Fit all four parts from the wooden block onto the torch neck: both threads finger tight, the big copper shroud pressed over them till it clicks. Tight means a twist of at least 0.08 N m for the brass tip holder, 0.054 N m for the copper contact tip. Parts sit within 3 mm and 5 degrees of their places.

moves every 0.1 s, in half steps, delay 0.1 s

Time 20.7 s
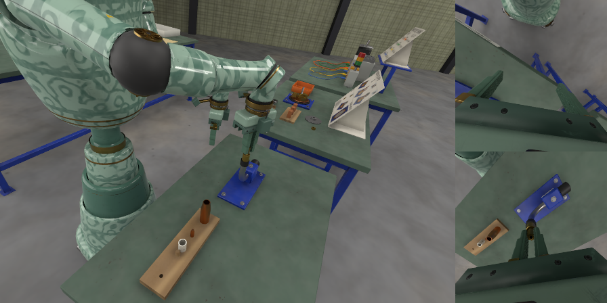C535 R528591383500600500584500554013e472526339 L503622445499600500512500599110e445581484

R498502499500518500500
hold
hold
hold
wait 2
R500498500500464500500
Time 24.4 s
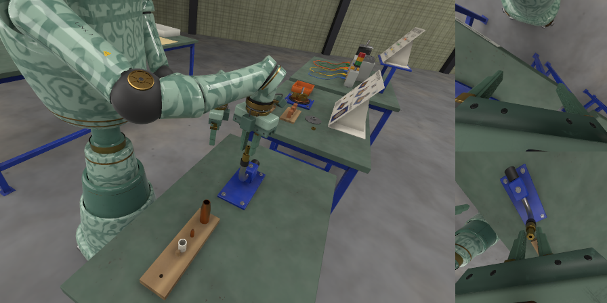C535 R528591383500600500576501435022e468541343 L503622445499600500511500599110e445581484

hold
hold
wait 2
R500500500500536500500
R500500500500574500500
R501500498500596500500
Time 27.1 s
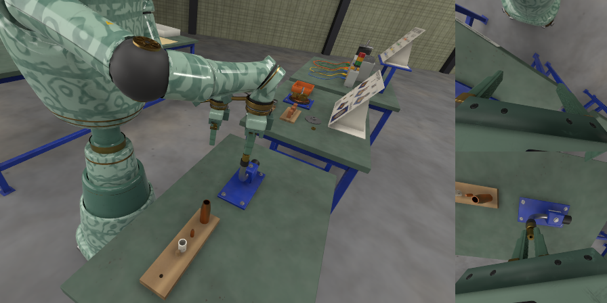C535 R528591383500600500520500598013e471528339 L503622445499600500511500599110e445581484

R499500497500608500500
R499500497500600500500
R499500497500586500515
R499500497500550500509
R498500499500518500500
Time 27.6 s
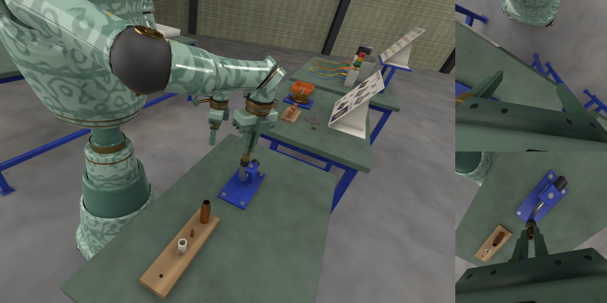C535 R528591383500600500592500540020e472525339 L503622445499600500511500599110e445581484

hold
hold
R500498500500498500500
hold
hold
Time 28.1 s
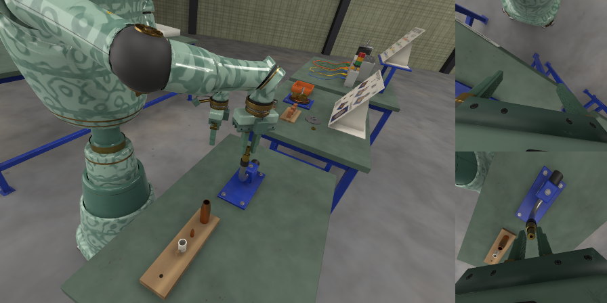C535 R528592383500600500594500533022e472524339 L503622445499600500511500599110e445581484

hold
R497500501500464500500
R497500501500426500500
R500500500500406500500
R500500500500396500500
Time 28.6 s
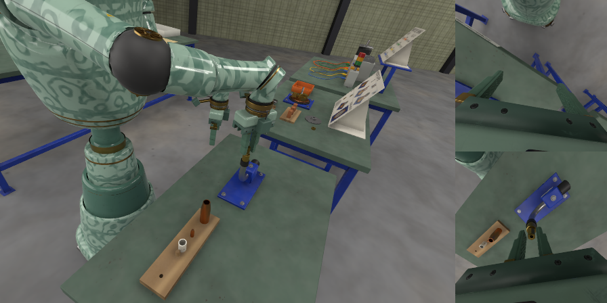C535 R528592383500600500576500565022e472525339 L503622445499600500511500599110e445581484

R497498501500392500500
R497498501501390498500
R500500500501390498500
R500500500500390500500
R500500500500390500500
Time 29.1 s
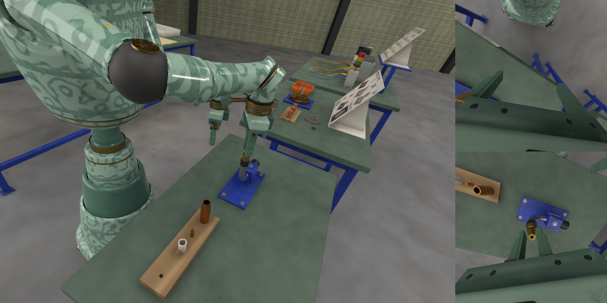C535 R528591383500600501484499599022e471529339 L503622445499600500511500599110e445581484

R500498500501390498500
R497500501501390498500
R498500499498390499500
R500498500498390499500
R499500502501392498500
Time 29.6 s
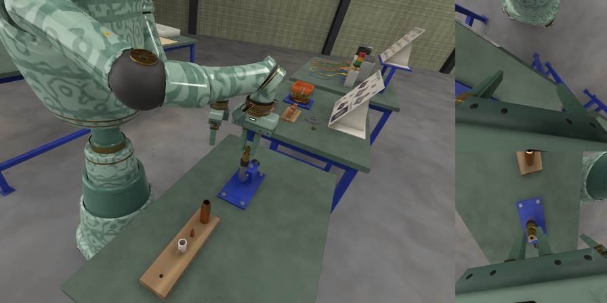C535 R528591383500600500406500535022e470533340 L503622445499600500511500599110e445581484

R499500502501392498500
R498500499500390500500
R499500502500390500500
R500498500501390498500
R500498500501390498500
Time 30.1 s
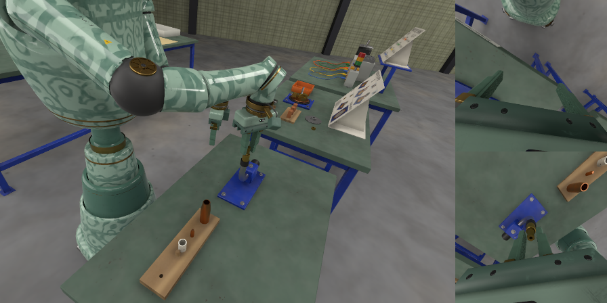C535 R528592383499600500422500437022e469536341 L503622445499600500511500599110e445581484

R498500499501390498500
R498500499501390498500
R500498500501392498500
R499498502498392499500
R499500502498392499500
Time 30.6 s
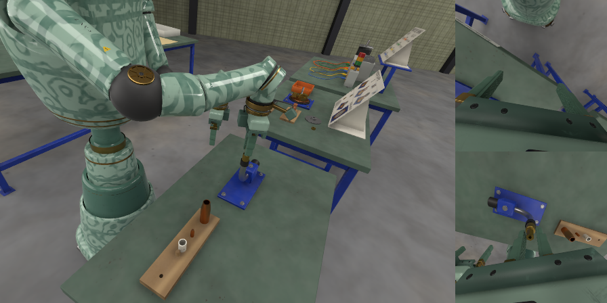C535 R528591383500600501515501401022e468539342 L503622445499600500511500599110e445581484

R500500500501400498500
R500500500503416499500
R498500499500450500500
hold
R500498500500498500500
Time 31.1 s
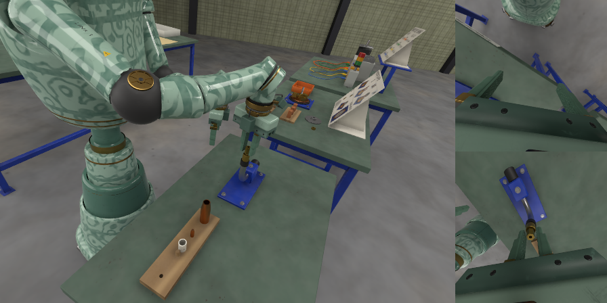C535 R528592383500600500576500435022e468541343 L503622445499600500511500599110e445581484

R500498500500500500488
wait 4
R501498498500500500497
R501498498500500500497
R501498498500500500506
hold
hold
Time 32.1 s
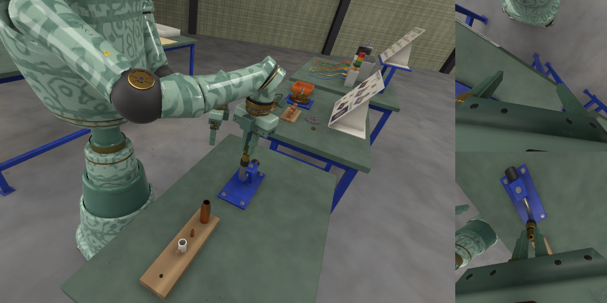C535 R528592383500600500576501435013e468541343 L503622445499600500511500599110e445581484

hold
R499498497500536500500
R499500497500574500500
R501500498500596500500
R501498498500606500500
R501498498499610502500
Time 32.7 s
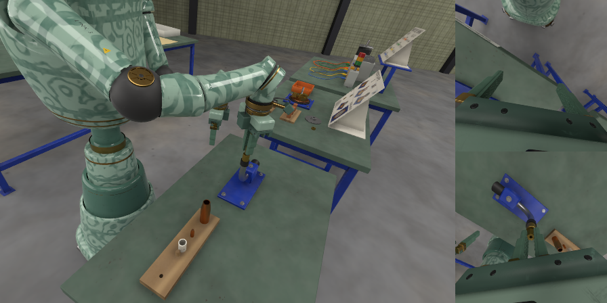C535 R528592383500600501530501405013e468540343 L503622445499600500511500599110e445581484

R501500498499612502500
R501500498500612500500
R499500497498610499500
R499500497499610502500
R499500497499612502500
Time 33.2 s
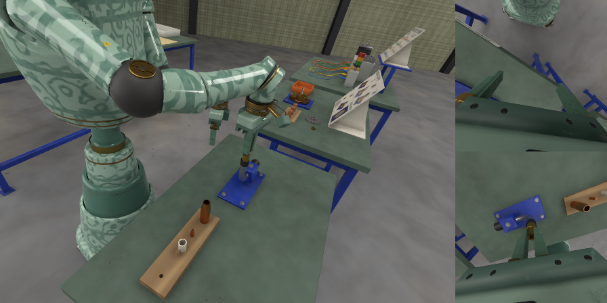C535 R528592383500600500433500425013e469537341 L503622445499600500511500599110e445581484

R499500497499612502500
R499500497499612502500
R499500497499612502500
R499500497499612502500
R499500497499610502500
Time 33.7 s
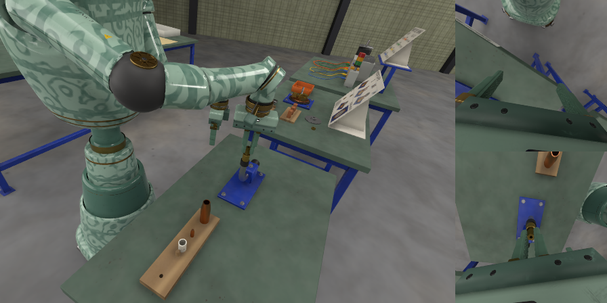C535 R528592383500600501402500521013e470534340 L503622445499600500511500599110e445581484

R499500497499610502500
R499500497499612502500
R499500497499612502500
R497500497499612502500
R497500497499612502500
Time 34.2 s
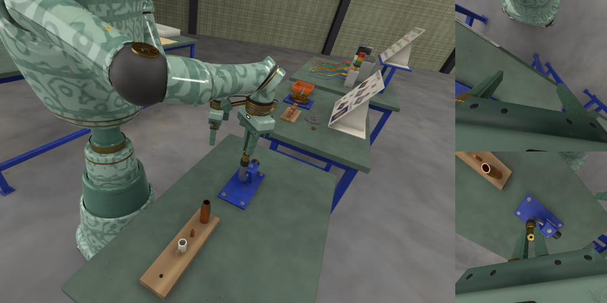C535 R528592383500600501468499595013e470531340 L503622445499600500511500599110e445581484

R499500497499610502500
R499500497499610502500
R499500497499612502500
R499500497500610500500
R499500497500600500500
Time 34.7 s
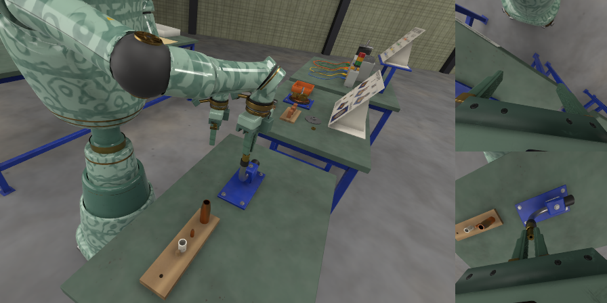C535 R528592383500600500566500575013e471527339 L503622445499600500511500599110e445581484

R499500497500586500515
R499500497500552500509
R498498499500520500500
hold
hold
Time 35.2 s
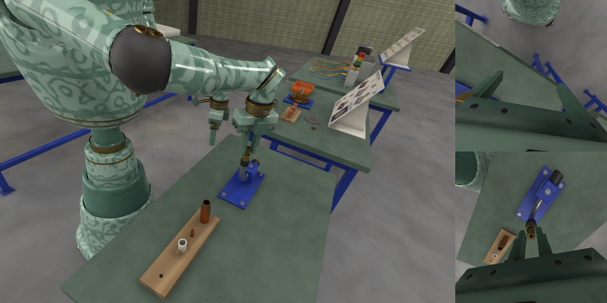C535 R528592383500600500594500533022e472525339 L503622445499600500512500599110e445581484

hold
hold
R500500500500464500500
R500500500500426500500
R497500501500404500500
R497500501500394500500
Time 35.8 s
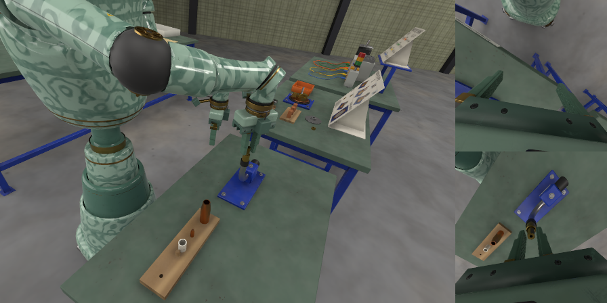C535 R528592383500600500582500557022e472526339 L503622445499600500511500599110e445581484

R500500500500392500500
R500500500500392500500
R500498500501390498500
R498498499501390498500
R497500501500390500500
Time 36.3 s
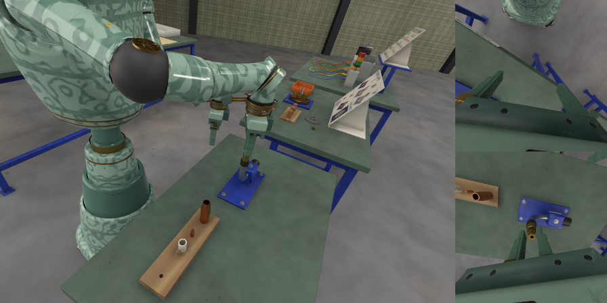C535 R528592383500600501494499600022e471530339 L503622445499600500511500599110e445581484

R500500500500390500500
R500500500501390498500
R500498500499390497500
R499498502499390497500
R497500501500390500500
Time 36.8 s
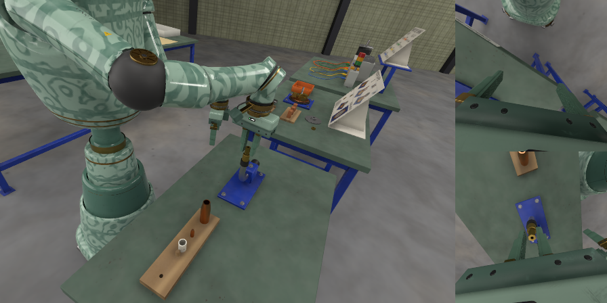C535 R528592383500600501411500545022e470533340 L503622445499600500511500599110e445581484

R499500502500392500500
R500500500500392500500
R500500500501390498500
R498498499501390498500
R497498501501390498500
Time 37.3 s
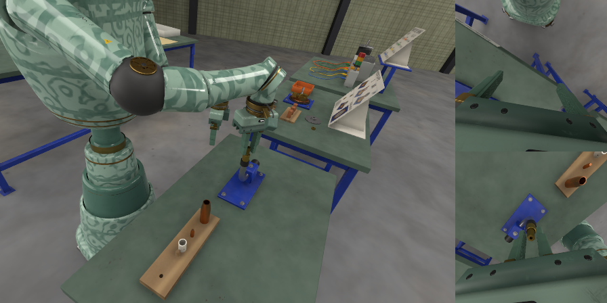C535 R528592383500600501416500446022e469536341 L503622445499600500511500599110e445581484

R499500502501390498500
R500500500499390497500
R500500500498390499500
R498500499500390500500
R500498500501392498500
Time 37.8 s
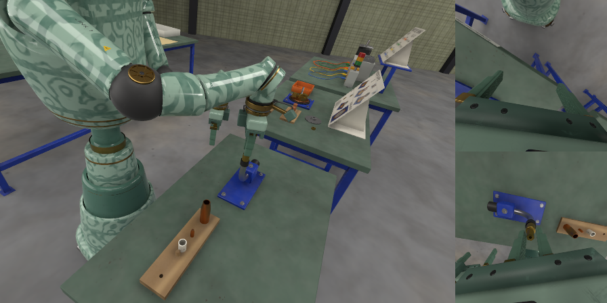C535 R528592383500600500505500400022e468539342 L503622445499600500511500599110e445581484

R500498500501402498500
R499500502500416500500
R497500501500450500500
hold
hold
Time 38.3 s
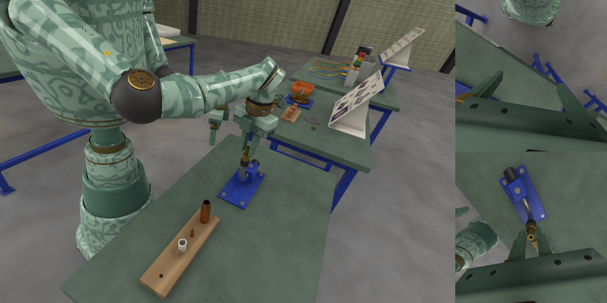C535 R528592383500600500576500435022e468541343 L503622445499600500511500599110e445581484

R500498500500500500488
hold
hold
hold
R500500500500500500497
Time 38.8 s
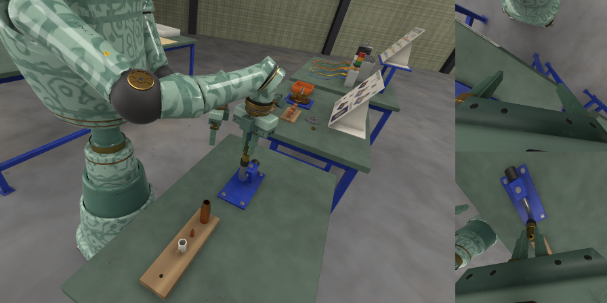C535 R528592383500600500576500435013e468541343 L503622445499600500511500599110e445581484

R500500500500500500497
R500500500500500500497
R500500500500500500497
R500500500500500500497
R500500500500500500497
R500500500500500500497
R500500500500500500497
R500500500500500500497
R500500500500500500497
R500500500500506500497
R500500500500536500497
R500500500500570500497
R500500500500594500497
R501500498500606500497
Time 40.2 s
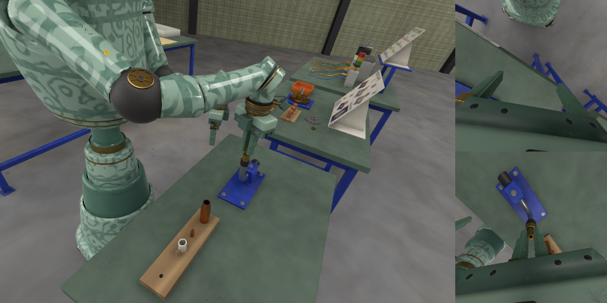C535 R528592383500600500556500417013e468541343 L503622445499600500511500599110e445581484

R501500498499610502497
R501500498499610502506
R501500498500610500500
R501500498500610500500
R502500496499610502500
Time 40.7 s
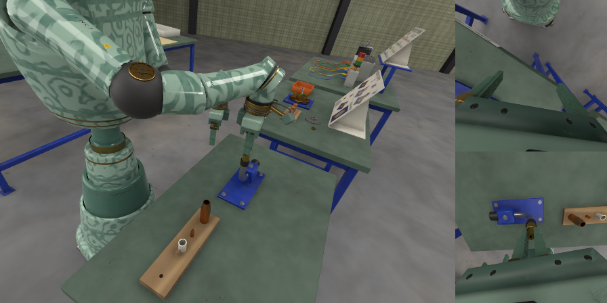C535 R528592383500600501459500409013e469538342 L503622445499600500511500599110e445581484

R502500496499610502500
R500500496500612500500
R500500496498612499500
R500500496499610502500
R500500496499610502500
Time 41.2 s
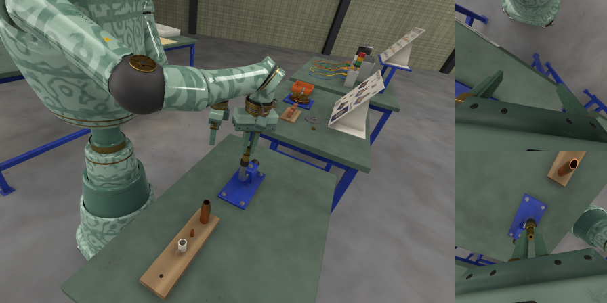C535 R528592383500600501401500490013e469535340 L503622445499600500511500599110e445581484

R500500496499610502500
R498500495499610502500
R497500497499610502500
R497500497499610502500
R497500497499610502500
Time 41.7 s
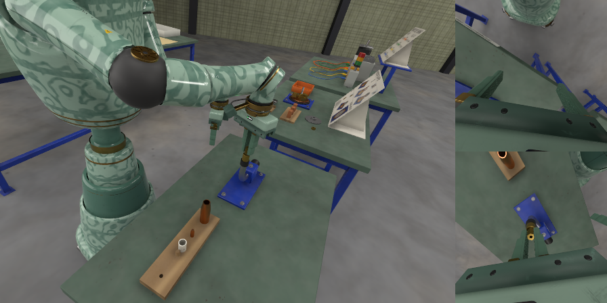C535 R528592383501600501441500581013e470532340 L503622445499600500511500599110e445581484

R497500497499610502500
R497500497499610502500
R497500497501612503500
R497500497501612503500
R496500498499608502500
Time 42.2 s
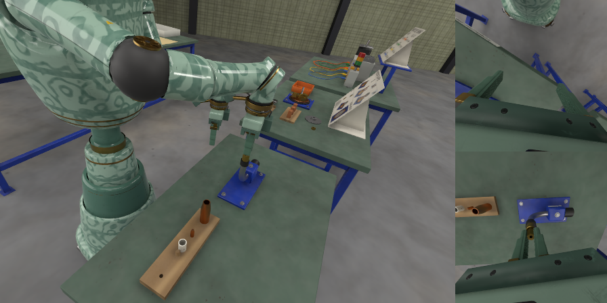C535 R528592383500600500540500592013e471528339 L503622445499600500511500599110e445581484

R496500498499600502500
R498500499500584500514
R498500499500550500509
hold
hold
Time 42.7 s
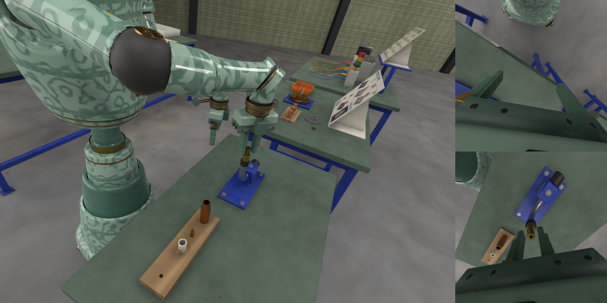C535 R528592383500600500594500534026e472525339 L503622445499600500512500599110e445581484

R498498499500500500500
hold
hold
hold
R500500500500476500500
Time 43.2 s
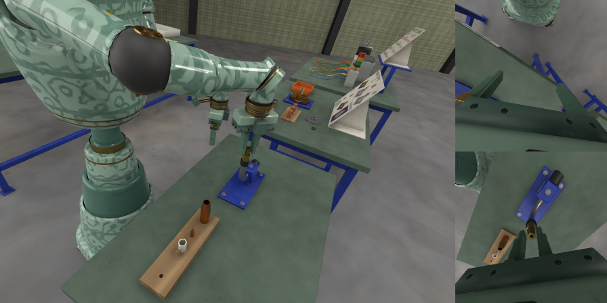C535 R528592383500600500594500533022e472525339 L503622445499600500511500599110e445581484

R500500500500448500500
R499500502500420500500
R499498502500400500500
R500498500500392500500
R500500500501392498500
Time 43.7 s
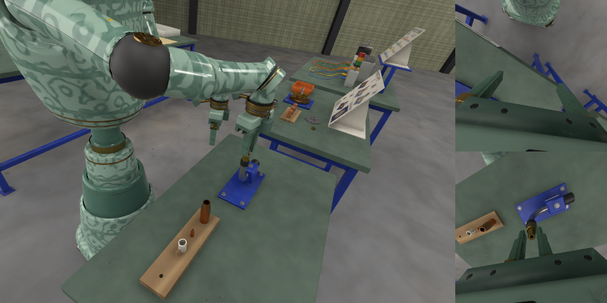C535 R528592383500600500554500584022e471527339 L503622445499600500511500599110e445581484

R498500499501390498500
R498498499500390500500
R499500502498390499500
R499500502501390498500
R498500499500390500500
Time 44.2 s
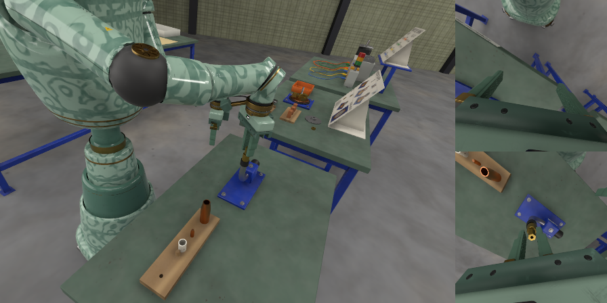C535 R528592383500600500454500589022e470531340 L503622445499600500511500599110e445581484

R500498500500390500500
R499498502501392498500
R499500502501392498500
R500500500499390497500
R500500500498390499500
